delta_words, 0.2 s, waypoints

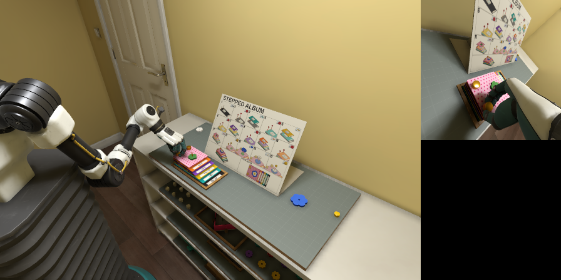R -204 673 922, 0 100 0, 96 1 -27, 15, tips 16 31 124, 24 61 125, 6 60 125, -10 42 56, -22 42 51. Base. Camera 1558, -5 56 83, 100 8 0

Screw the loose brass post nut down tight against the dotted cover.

R right 1 up 1 near 1 ccw 26 open 7t499496500i500504500m500505500r500499500l501499500 B500500500
